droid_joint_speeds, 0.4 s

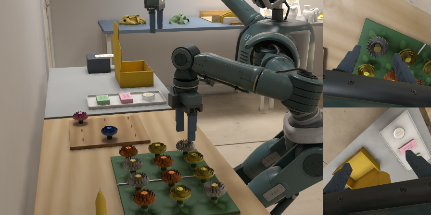R joints 133 23 -113 73 -52 98 -135, 490 -137 271, 0 0 -100, 0 100 0, 110. L joints 92 108 -79 123 -84 101 -130, 261 469 83, -1 0 -100, -57 82 1, 66. Torso joints 256. Base. Camera 73 1554 529, 22 -92 -32, -97 -23 0

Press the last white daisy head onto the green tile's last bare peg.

[0.00, 0.00, 0.00, 0.00, 0.00, 0.00, 0.00, 0.00, 0.12, -0.38, 0.45, -0.06, 0.31, 0.49, 0.41, 0.40, 0.000, 0.000, 0.000, 0.000]
